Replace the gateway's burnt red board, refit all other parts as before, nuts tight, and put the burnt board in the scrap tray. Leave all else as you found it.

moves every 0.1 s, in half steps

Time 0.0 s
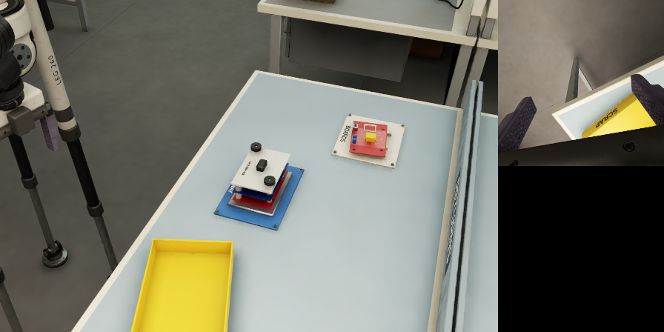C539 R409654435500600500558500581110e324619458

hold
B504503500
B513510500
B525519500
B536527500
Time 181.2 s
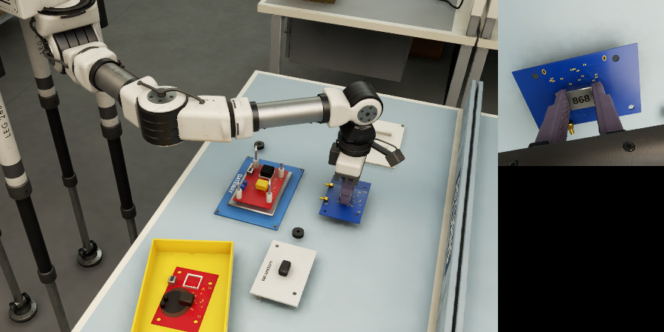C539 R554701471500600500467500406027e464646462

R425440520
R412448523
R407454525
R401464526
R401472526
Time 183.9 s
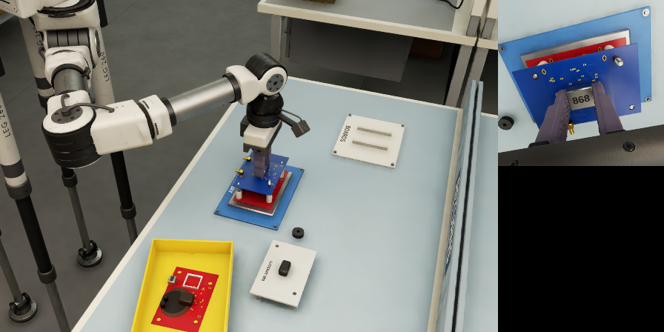C539 R510696482500600500467500406027e429645444

R500522500
R500514500
hold
hold
R500502500500500500514
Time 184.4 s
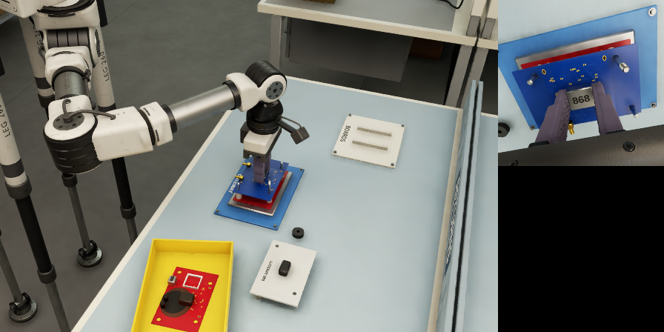C539 R510699482500600500467500406027e429648444

hold
hold
hold
R500496500
R500484500
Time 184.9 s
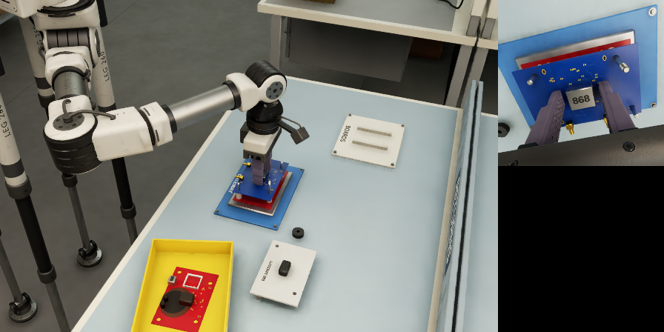C539 R510699482500600500467500406041e429648444

R502468496
R503460481
R506460462500500500503
R510470436
R515482413
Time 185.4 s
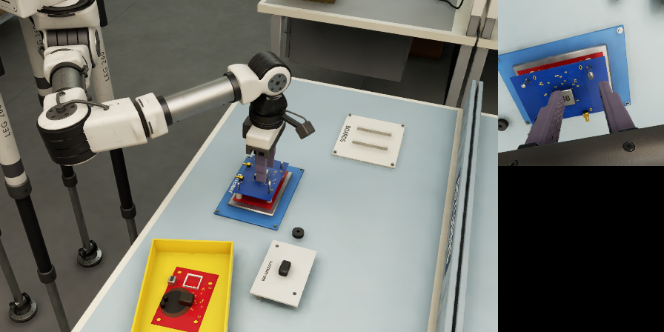C539 R512690474500600500467500406041e427643444

R516494403
R515502400500500500503
R516508398
R517512399
R517516401
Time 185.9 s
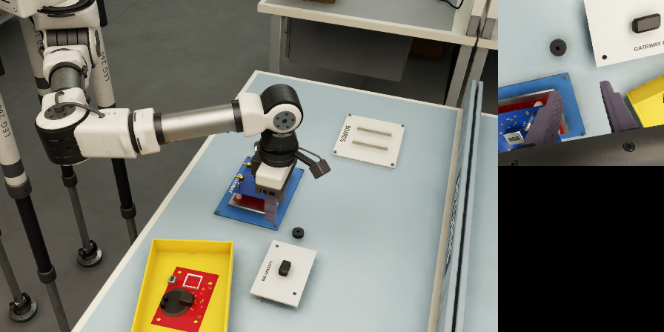C539 R517690444500600501467500406044e426643444

R516520403
R516522407
R516522416
R511520434
R506518456
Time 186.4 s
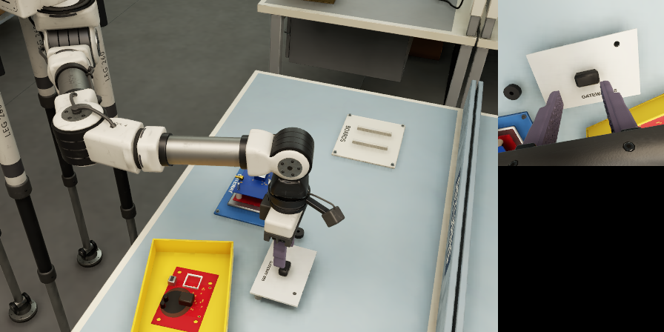C539 R520696423500600500467500406044e432644445

R504510479
hold
hold
R502500501
hold
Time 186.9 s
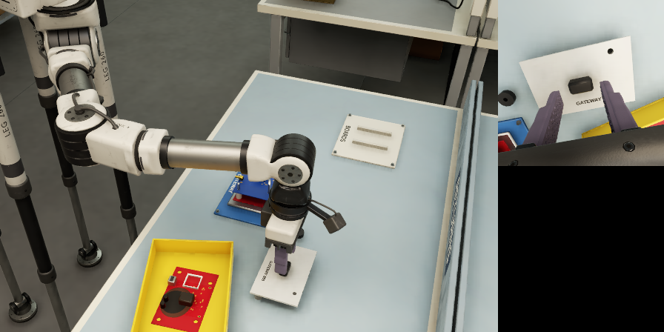C539 R521696421500600500467500406044e433645445

R502510501
R502520501
R500526500
R500524500
R500520500
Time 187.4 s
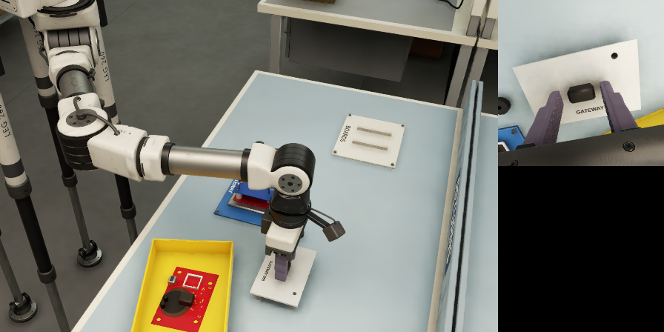C539 R521702421500600500467500406044e433647445

R500514500
hold
hold
R500500500501500498476
Re498508499
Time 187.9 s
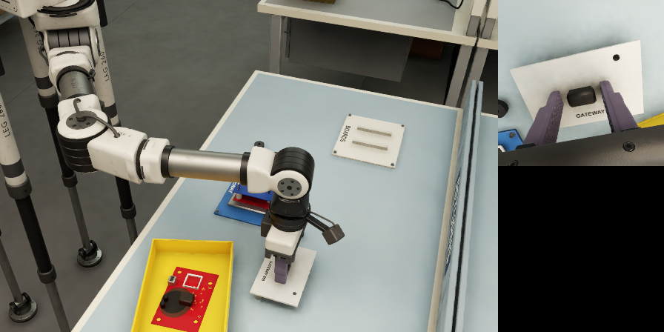C539 R521703421500600500467500406044e433648445

hold
hold
hold
hold
R500498500
R500492500
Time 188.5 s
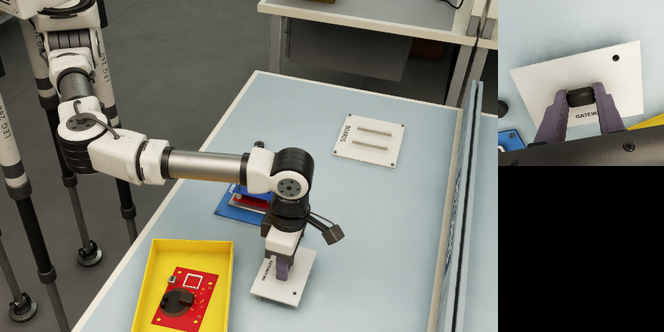C539 R521703421500600500467500406029e433649445

R499480502
R497456510
R495434522
R493426550
R487434574
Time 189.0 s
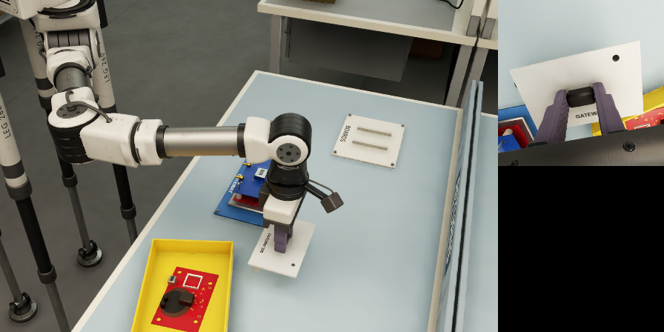C539 R520691427501600500467500406029e431643445

R485448591
R483462601
R483474605
R482482607
R483488608500500500500e495474502
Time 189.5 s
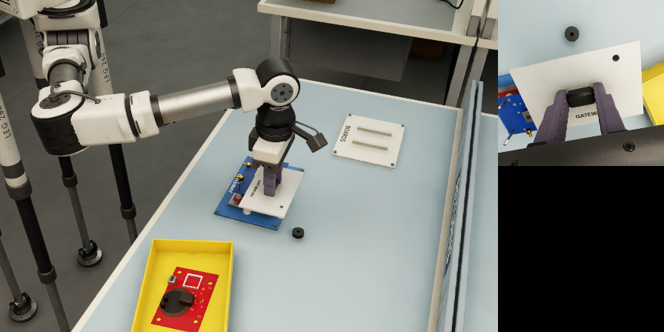C539 R515681453501600500467500406029e426638444

R483494608e498468504
R483500605
R484506597
R489508575
R492508552
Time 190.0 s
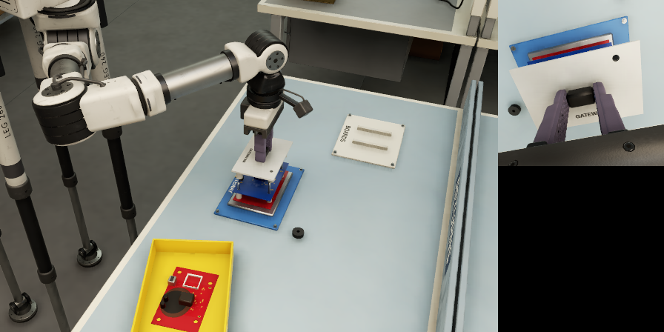C539 R511682480501600500467500406029e427633445

R495506527
hold
hold
hold
R500502500
R501508498
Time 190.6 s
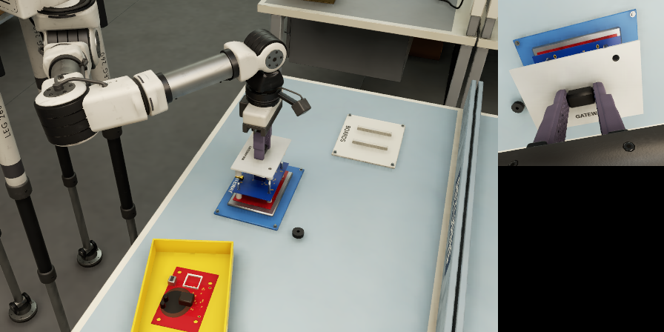C539 R510683483500600500467500406029e428634445

R501512498
R500512500
hold
hold
hold
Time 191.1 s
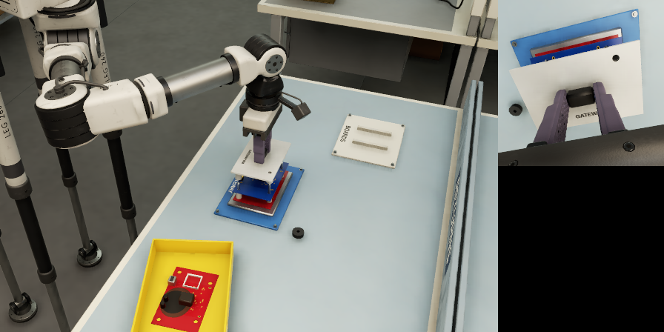C539 R510685482500600500467500406029e428635445

R500522500
R500542500
R500540500
R500524500
R500510500
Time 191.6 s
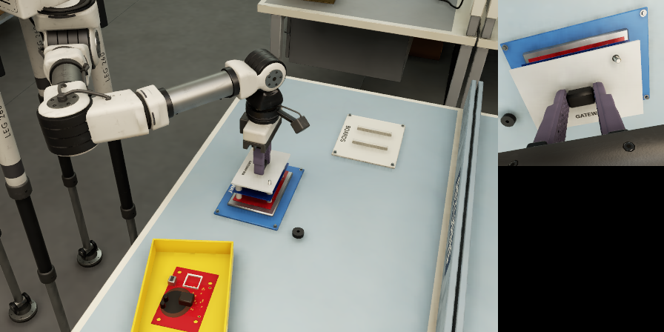C539 R510693483500600500467500406029e428638444

R500502500
hold
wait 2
R500502500500500500514
hold
hold
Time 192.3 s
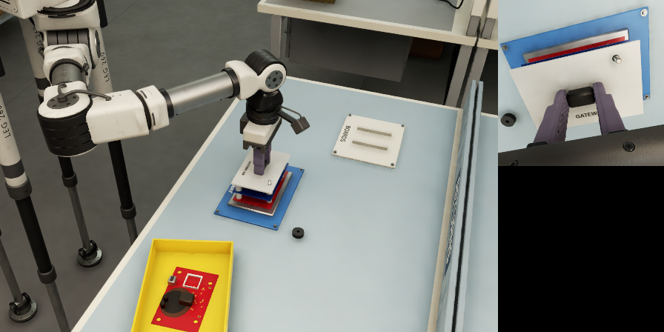C539 R510693482500600501467501406035e428639444

hold
hold
hold
R500492500
R500478500
R501468507500498500492
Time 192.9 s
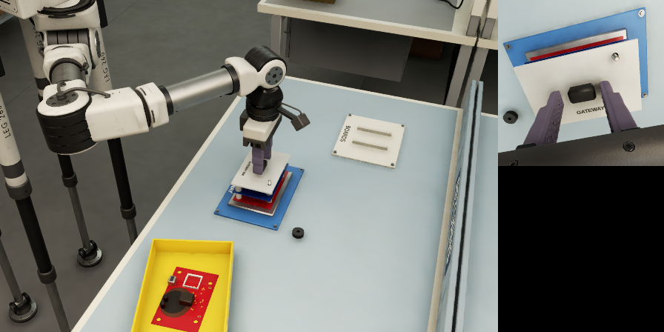C539 R510690483500600500467501406043e428638444

R500468522500492500500
R499476547500484500500
R498486571500476500500
R499498587500470500500
R500508592500466500500
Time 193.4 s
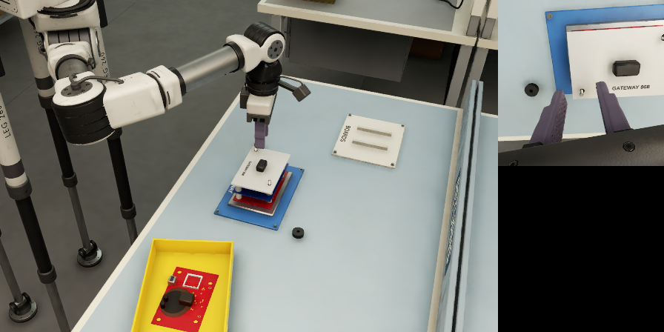C539 R510686499500600500487500401035e434634447

R499520591500466500500
R498532589500466500500e556520522
R498546580500466500500
R499556564500468500500
R499556542500474500500
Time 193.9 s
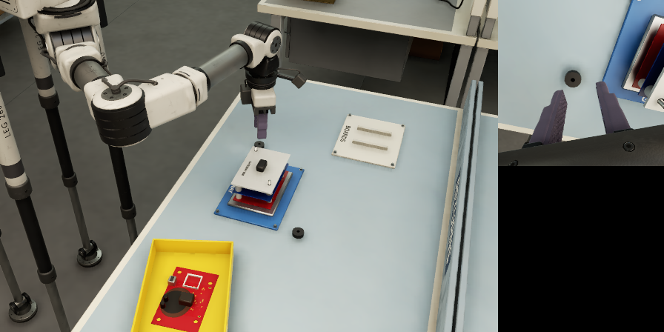C539 R510696519500600500515500401035e448639452

R501546521500482500500
R501530507500464500500
R499512502500426500500
R500502500500398500500
R500500500502390501500e500512500
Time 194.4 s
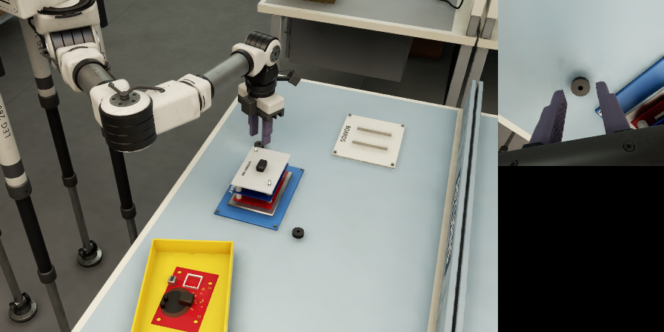C539 R510703522500600499571499430035e451643453

R500500500502388501500
R501500498500388500500
R500500500500390500500
R500500500500390500500
R500500500500388500500e500506500
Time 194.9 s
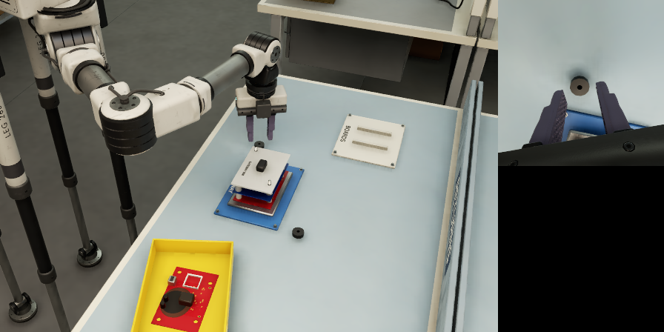C539 R510703522500600500597500526035e450644453

R500500500500388500500
R500500500500388500500
R500500500500388500500
R500500500500388500500e500506500
R500500500500390500500
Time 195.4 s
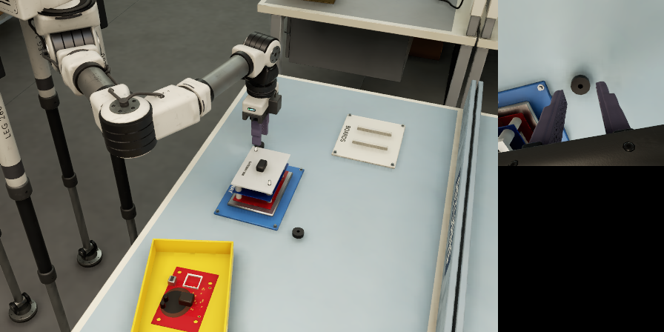C539 R510703522500600500526500596035e450646453

R500500500500390500500
R500498500500388500500
R500500500498412499500
R500500500498458499500
hold
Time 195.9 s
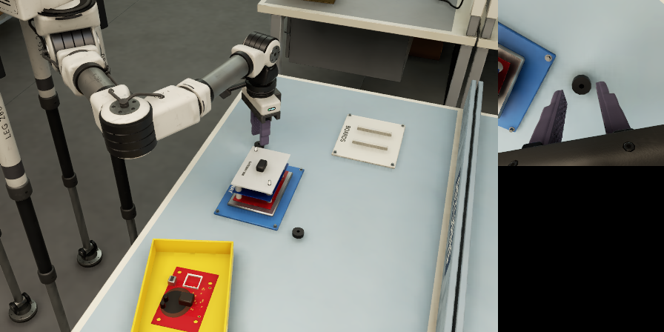C539 R510703522501600500457500590035e450646453

hold
hold
R500514500
R500526500
R500530500
R500528500
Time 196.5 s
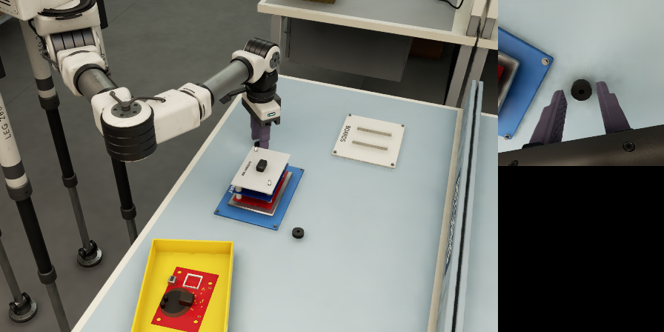C539 R510707522501600500458500591035e450648453

R500518500
R500506500
hold
R500498500500498500465
R500500500
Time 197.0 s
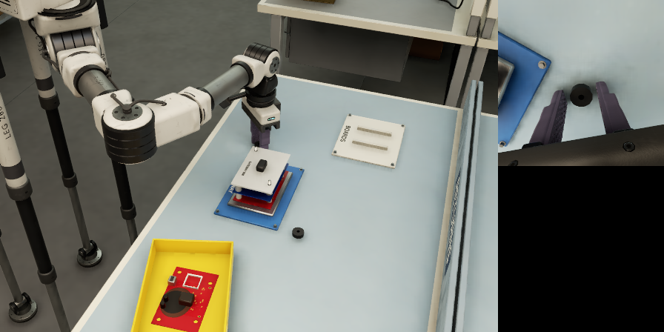C539 R510709522501600500457500590035e450649453

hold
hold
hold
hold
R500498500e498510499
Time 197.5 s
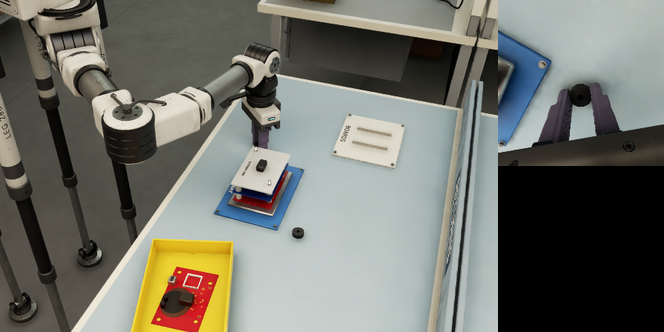C539 R510709522501600500457500590023e450649453

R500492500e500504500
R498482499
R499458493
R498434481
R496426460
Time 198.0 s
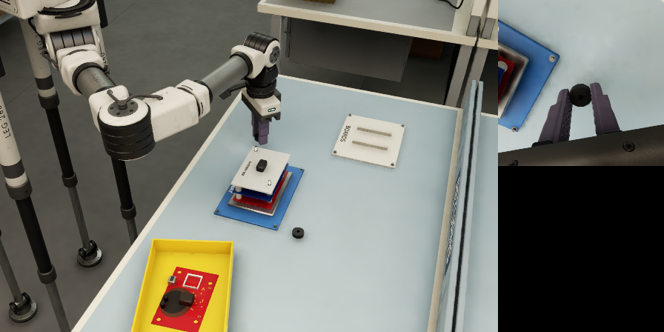C539 R509700520501600500457500590023e449646452

R494428436
R493444420
R492464418
R494486432
R495502453499498502500
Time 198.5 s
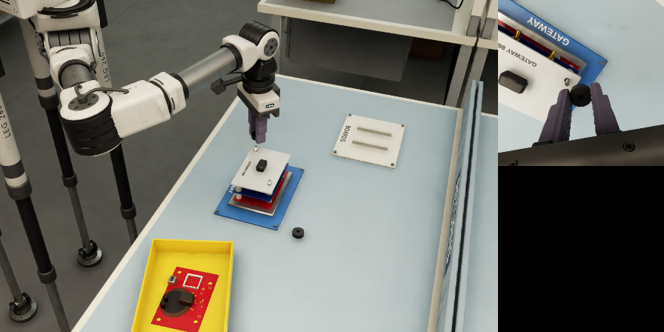C539 R508688501501600500457500590023e436640446

R498506477
R499502493500500500500
hold
hold
R501504503
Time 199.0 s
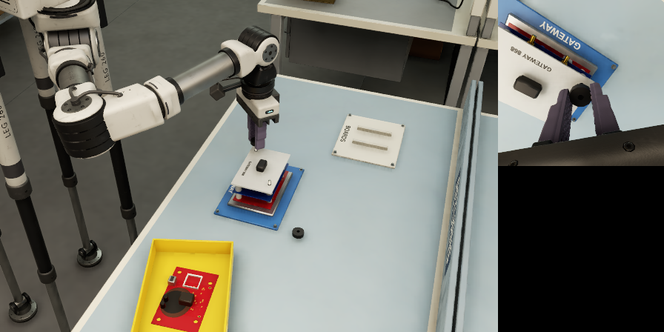C539 R507688498500600500457500590023e434641446

R501506503
R502510501
R502514501
R500514500
R500510500
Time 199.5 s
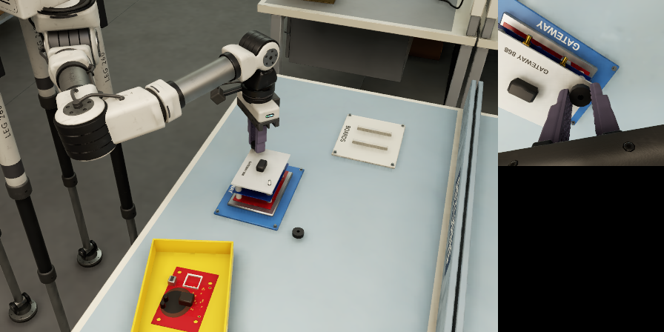C539 R507691498500600500456500590023e434642446

hold
hold
R502504501500546500500
R502504501500592500500e500498500
R502504501500608500500
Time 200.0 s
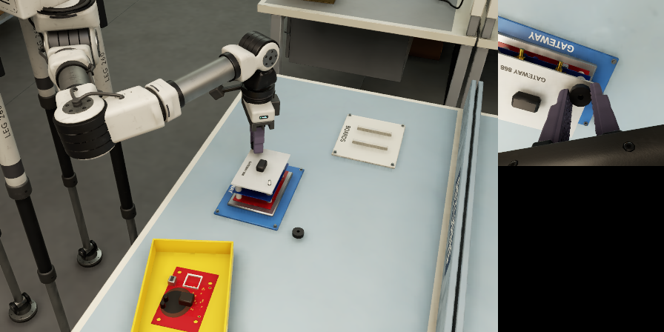C539 R507691498500600500488500599023e434641446

R502504501500610500500
R502504501501612498500
R501504503501612498500
R501504503500610500500
R503504504500610500500
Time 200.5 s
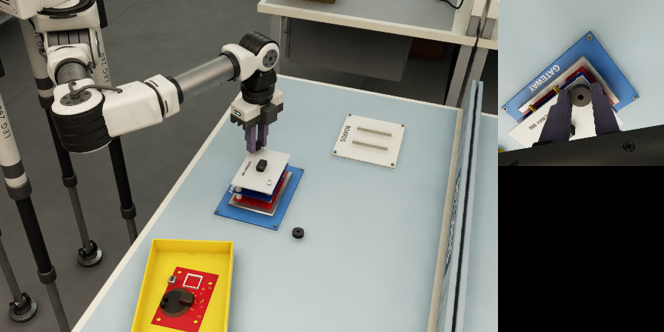C539 R507691498500600500578500562023e433638446

R503504504501612498500
R503504504501612498500
R503504504501612498500e501488503
R504504504501610498500
R504504504501610498500
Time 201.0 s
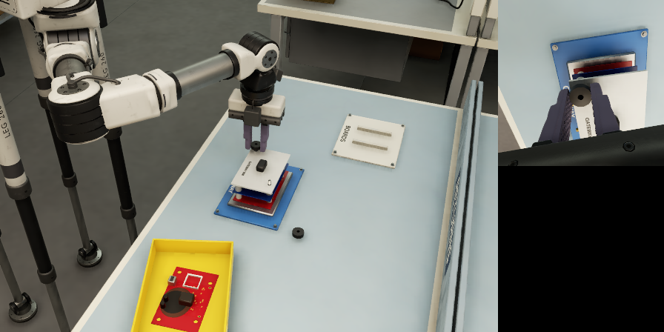C539 R507691498500600500597500475023e433633446

R504504504501612498500
R505504503501612498500
R505504503501610498500
R507502504498612499500
R507502504498612499500
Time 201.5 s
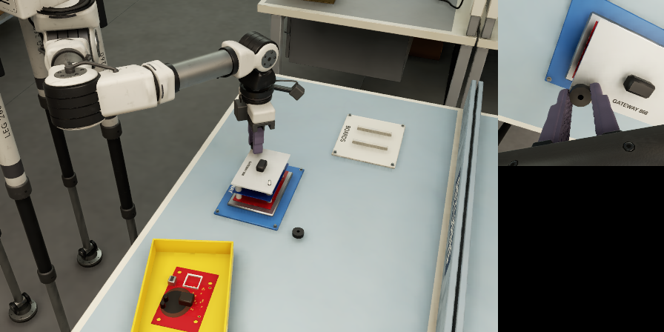C539 R507691498499600500519500402023e432627447

R507502504499612497500e502482505
R508502502499610497500e500482504
R506502501498610499500
R506502501498612499500
R506502501498612499500
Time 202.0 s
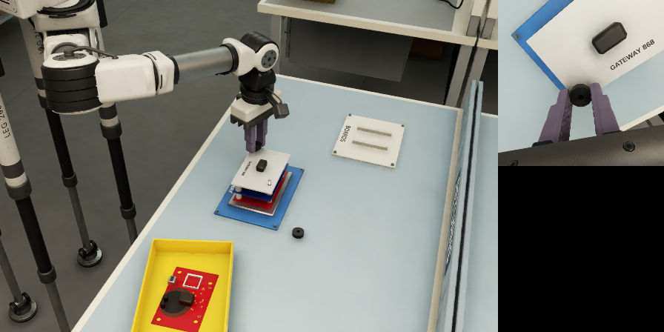C539 R507692498500600500426500433023e432621449

R506502501498612499500e503490504
R506502501498612499500e503504499
R504502500500612500500
R504502500500610500500
R504502500498604499510
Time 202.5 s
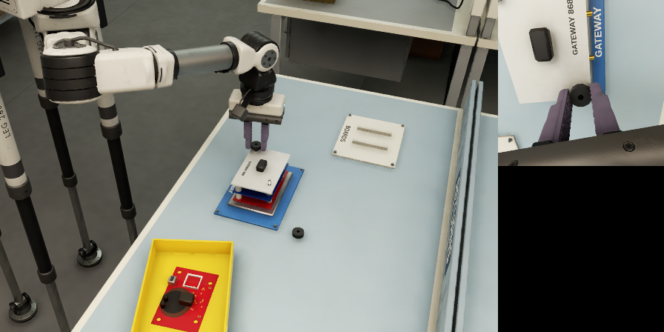C539 R507692498500600500404500529023e432617450

R504502500500566500508
R504502500500524500500
hold
hold
hold
